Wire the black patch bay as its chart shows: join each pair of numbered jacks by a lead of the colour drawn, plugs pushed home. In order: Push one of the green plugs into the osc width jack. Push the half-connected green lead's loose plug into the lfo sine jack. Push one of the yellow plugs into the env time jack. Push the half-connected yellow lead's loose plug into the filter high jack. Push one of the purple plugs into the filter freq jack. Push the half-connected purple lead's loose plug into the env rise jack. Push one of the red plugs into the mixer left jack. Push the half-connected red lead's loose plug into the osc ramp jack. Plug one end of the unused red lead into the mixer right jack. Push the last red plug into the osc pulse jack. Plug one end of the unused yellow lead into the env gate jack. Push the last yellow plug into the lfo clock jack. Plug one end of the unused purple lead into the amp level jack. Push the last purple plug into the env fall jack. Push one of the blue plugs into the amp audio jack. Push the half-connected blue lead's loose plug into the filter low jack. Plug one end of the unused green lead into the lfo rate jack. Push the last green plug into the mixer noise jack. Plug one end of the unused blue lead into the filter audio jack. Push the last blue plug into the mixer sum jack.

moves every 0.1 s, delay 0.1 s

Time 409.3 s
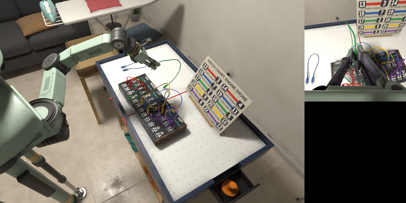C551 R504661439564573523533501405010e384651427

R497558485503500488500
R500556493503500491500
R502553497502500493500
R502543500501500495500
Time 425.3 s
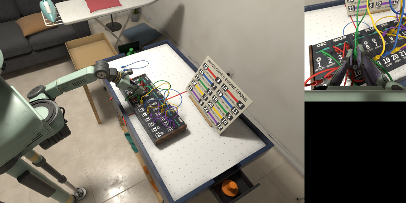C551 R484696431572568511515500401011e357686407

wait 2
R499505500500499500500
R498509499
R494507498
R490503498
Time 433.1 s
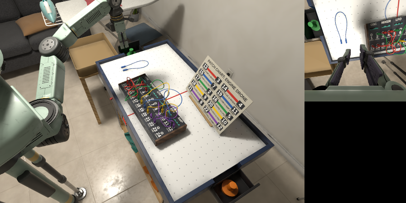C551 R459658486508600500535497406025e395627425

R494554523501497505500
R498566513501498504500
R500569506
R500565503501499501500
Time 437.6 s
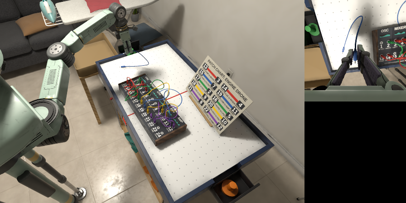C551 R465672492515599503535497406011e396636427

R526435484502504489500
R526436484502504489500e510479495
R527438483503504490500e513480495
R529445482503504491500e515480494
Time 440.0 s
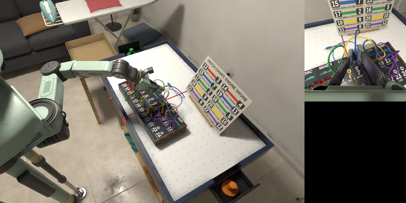C551 R512684418576564513516500401011e379661425

R502530497501500494500
R501522500501500497500
R501513500
R500506500500500500500
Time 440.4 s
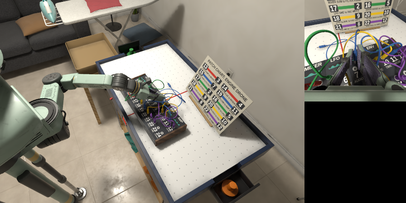C551 R512695416581557513516500401011e375676420

R500502500
hold
hold
R500504500
R498508500
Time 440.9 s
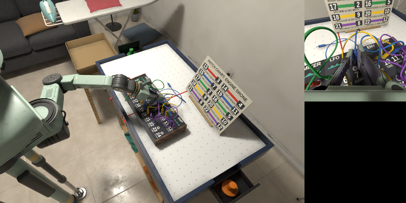C551 R513696416581557513516500401011e375677420

R494506499
R490502499
R492502499
R496505500
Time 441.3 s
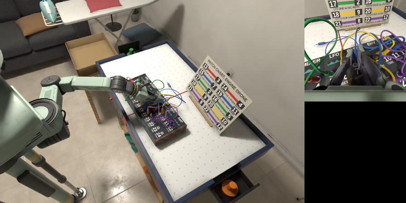C551 R510698416581557513516500401011e372678419

R497505499
R495505500500500501500
R495504500499500507500
R495503500498500514500
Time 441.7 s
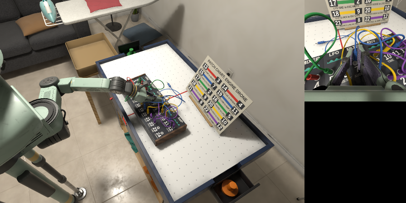C551 R509699416581557513516500401011e370680417

R495503500497500518500
R496503500497500518500
R496502500498500518500
R496502500498499517500
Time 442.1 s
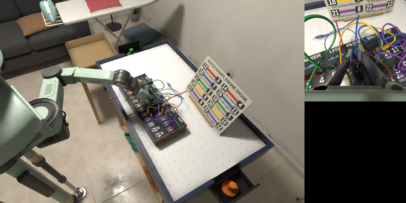C551 R508699416569572510515499401011e377667423

R497501500497499517500
R497501500497500518500
R497500500498500518500
R498500500498500516500
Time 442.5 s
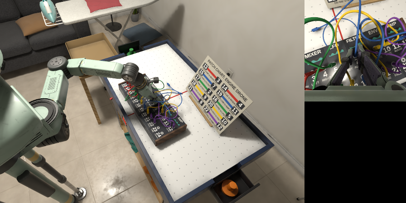C551 R507699416548588507515499401011e388656427

R498499500499500511500
hold
hold
R499501500500500500490
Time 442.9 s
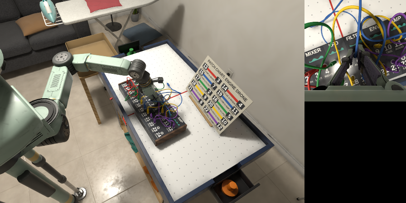C551 R507699416537593506515500401011e395649429

R499503500
R499506500
R499508500
R499509500
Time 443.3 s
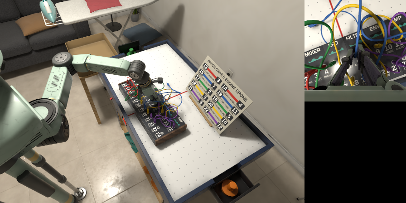C551 R507700416538592506515500401010e395650429

R499511500
R499513500
R499515500
R499513500
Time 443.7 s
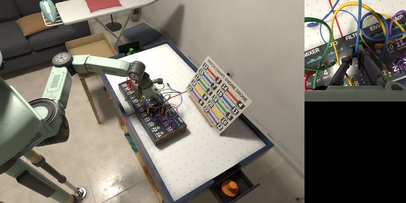C551 R507701416538592506515500401011e395651429

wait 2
R499506500
R499501500499500502510
R499500500
hold
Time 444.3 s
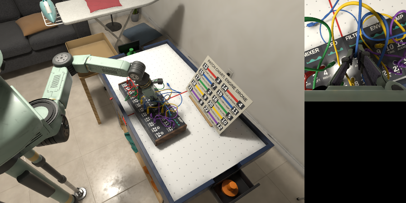C551 R507701416537593505515500401012e395651429

hold
hold
hold
R499496500
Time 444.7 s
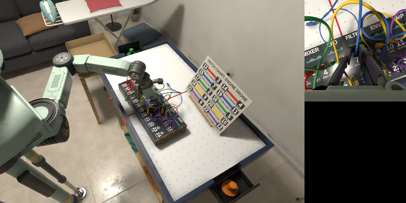C551 R507701416537593505515499401021e395650429

R497492499
R495484499
R494476499
R493464499500500502500
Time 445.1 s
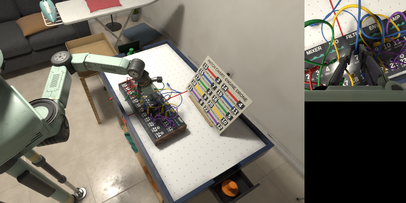C551 R506696415537593505515499401021e395649429

R494454499500500503500
R497445499500500504500
R499440500499500505500
R500442499499500506500
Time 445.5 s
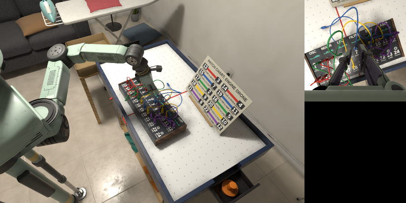C551 R503680415534594505516500401021e395638428

R501451499499500505500
R501464500
R501477500500500502500
R500489500
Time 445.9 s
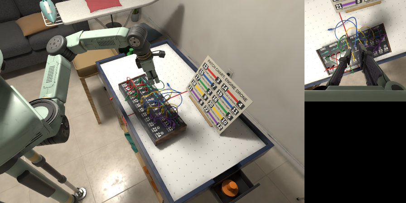C551 R503658415528596504516500401021e401626425

R500497500500500501500
hold
hold
R501500500
hold
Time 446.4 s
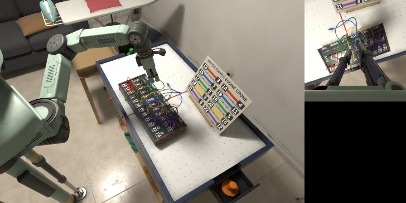C551 R503656415526596504516500401021e402624425

R502500504501502501505
R505500510502507502500
R512500520505516504500
R519501531508526507500
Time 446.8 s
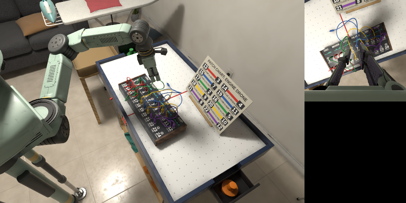C551 R505656417524597504509502400026e404624425

R526501542510536510500
R531501551511543512500
R533502556511547513500
R532504555509546513500
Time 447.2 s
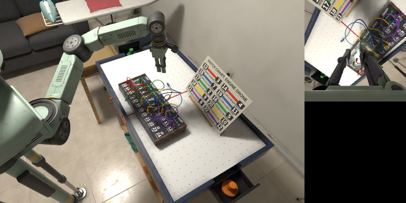C551 R516656436513599507455512412026e420624424

R528510549507542512500
R522523539506537510500
R516539528504529508500
R509554517503520506500
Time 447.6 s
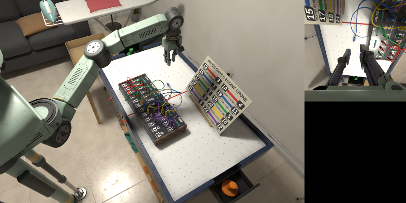C551 R526663454501599511413506451026e443625417

R505565508502514505500
R501569503502510503500
R500564501501508502500
R500551500501505501500
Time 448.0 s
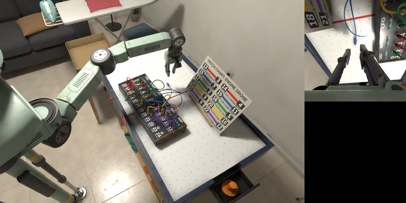C551 R528686458497599513405501468026e446637419

R501539500
R500524500500501500500
R500513500
R500504500
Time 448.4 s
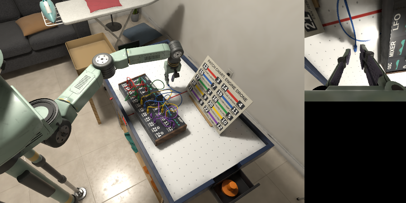C551 R528703458496599513404500473026e445645421

hold
hold
hold
R500507500
R499514501
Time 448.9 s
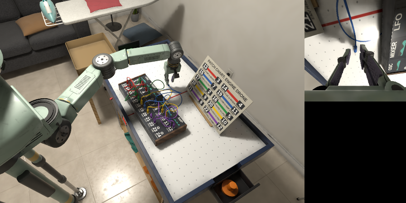C551 R528704458496599513404500473026e445645421

R499521502
R499523503
R499520502
R499513501
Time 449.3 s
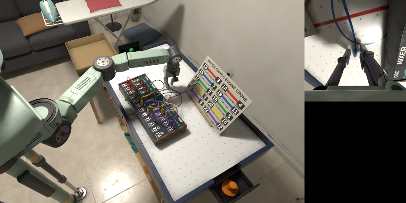C551 R528713458496599513404500473026e444649421

R500507501
hold
R500500500
R500500500500500500482
hold
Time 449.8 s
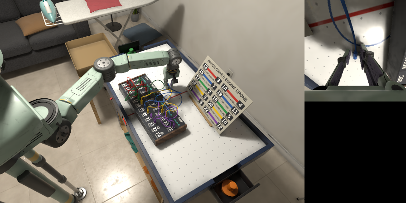C551 R528715459496599513404500473026e444651421

R500500500
hold
hold
hold
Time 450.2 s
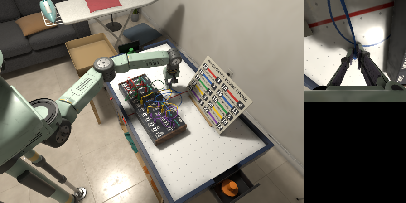C551 R528715459496599513404500473011e444651421

hold
R500500500500500500496
R500500500500500500504
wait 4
R500492500
R500482500500499499500
R500467500501496496500
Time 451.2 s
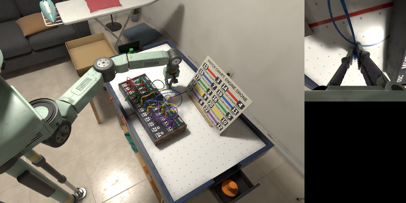C551 R528715459496599513404500473011e444651421

R499456500500491493500e485483505
R499442500499485489500e480479506
R499435500498480485500e473477506
R499430499497476480500e469478508
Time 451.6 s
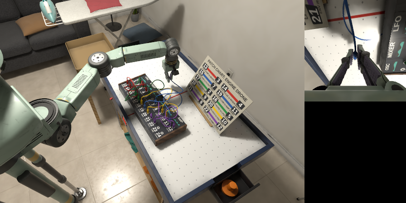C551 R527697459504599513408509461011e439643423

R497431499495473477500e464481508
R493436499493471478500
R487447496491473480500
R477461491490473484500
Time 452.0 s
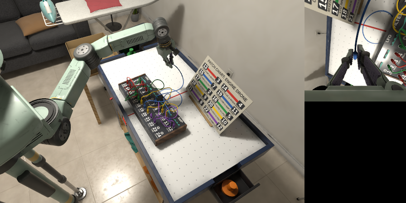C551 R526668458529595514435530430011e425635426

R464475486489473487500
R451488481488473490500
R441496477487472492500
R436501475486472494500
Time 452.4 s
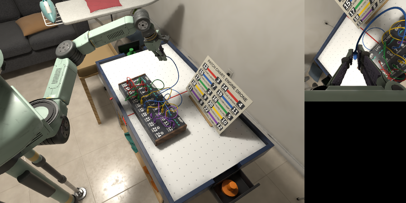C551 R512656453542589515474528408011e403633427

R437504475486473494500
R445513478487476494500
R455524483488479495500
R471539489491485496500
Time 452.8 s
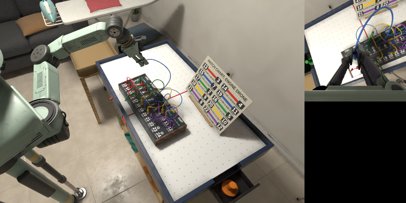C551 R487657443546587517513512402011e376638423

R483551494494489497500e475535492
R495558498497494498500e486538496
R501560500498496498500
R503552501
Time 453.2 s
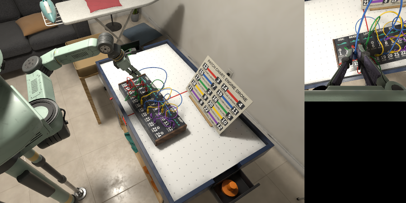C551 R479676440547586517530502405011e365651419

R503540501500499499500
R502527500
R501516500
R500507500
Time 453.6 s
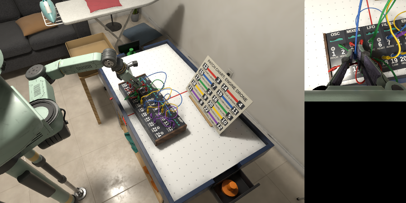C551 R480694440549586517532500405011e363661418

hold
hold
hold
R500505501499500501500
R497508500499499501500
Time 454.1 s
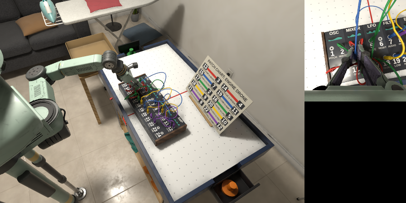C551 R480696440548586517532500405011e363662418

R487507496
R476503491
R469500490
R470499490
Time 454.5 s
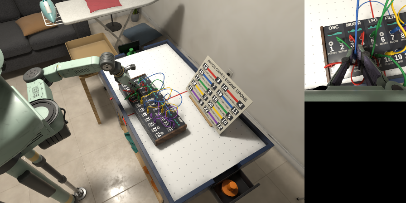C551 R475698438548586517533500406011e358664415

R480499493
R494499498
R511499504
R524497508
